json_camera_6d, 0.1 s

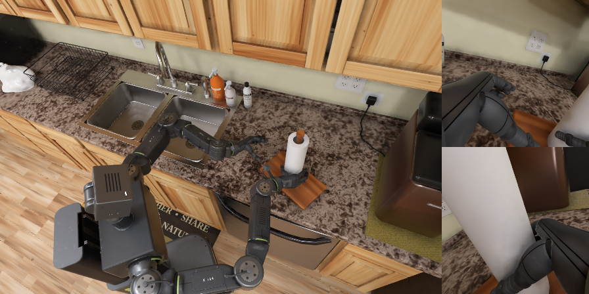R 306 92 1105, 36 -44 82, 93 15 -33, 81, tips 13 -11 103, 18 89 104, 3 90 105, -10 90 102, -23 87 86. L 178 12 1133, 87 47 14, -37 82 -44, 81, tips 13 11 103, 18 -88 105, 3 -90 105, -11 -91 102, -23 -88 86. Camera 1076, -13 -56 -82
{"right": {"position": [0.306, 0.092, 1.105], "rotation": [-0.021, -0.885, -0.465, 0.931, 0.152, -0.331], "gripper": 0.081, "thumb": [0.013, -0.011, 0.103], "index": [0.018, 0.089, 0.104], "middle": [0.003, 0.090, 0.105], "ring": [-0.010, 0.090, 0.102], "little": [-0.023, 0.087, 0.086]}, "left": {"position": [0.178, 0.012, 1.133], "rotation": [0.321, -0.333, -0.887, -0.369, 0.818, -0.441], "gripper": 0.081, "thumb": [0.013, 0.011, 0.103], "index": [0.018, -0.088, 0.105], "middle": [0.003, -0.090, 0.105], "ring": [-0.011, -0.091, 0.102], "little": [-0.023, -0.088, 0.086]}}

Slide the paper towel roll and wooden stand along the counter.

{"right": {"position": [0.305, 0.093, 1.104], "rotation": [-0.021, -0.885, -0.465, 0.931, 0.152, -0.331], "gripper": 0.081, "thumb": [0.013, -0.011, 0.103], "index": [0.018, 0.089, 0.104], "middle": [0.004, 0.090, 0.105], "ring": [-0.010, 0.090, 0.102], "little": [-0.023, 0.088, 0.086]}, "left": {"position": [0.178, 0.012, 1.133], "rotation": [0.321, -0.333, -0.887, -0.369, 0.818, -0.441], "gripper": 0.081, "thumb": [0.013, 0.010, 0.103], "index": [0.017, -0.089, 0.104], "middle": [0.003, -0.090, 0.105], "ring": [-0.011, -0.091, 0.102], "little": [-0.023, -0.088, 0.086]}}
